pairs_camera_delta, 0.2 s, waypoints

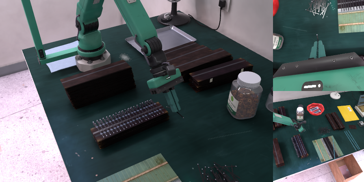R 132 57 909, 37 92 13, -81 39 -44, 3. Camera 1467, -4 -79 -61

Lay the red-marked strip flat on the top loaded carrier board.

position x=-68 y=-1 z=+0 rotation rx=+2.2 ry=+3.4 rz=+4.5 grip=-3
